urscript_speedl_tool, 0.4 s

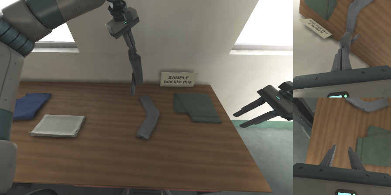R 427 429 269, -42 91 1, 4 0 100, 46. L -70 239 572, 18 92 33, -72 36 -59, 3. Base. Head 2 46. Camera 1449, 0 72 69, 100 0 0

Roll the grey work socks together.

speedl(in_tool([0.000, 0.000, 0.000, 0.00, 0.00, 0.00]), a=5) # right
rq_move(163) # right
speedl(in_tool([-0.023, -0.041, 0.023, 0.10, 0.13, 0.56]), a=5) # left
rq_move(255) # left
set_base([0.000, 0.000, 0.000])
set_head([0.00, 0.00])
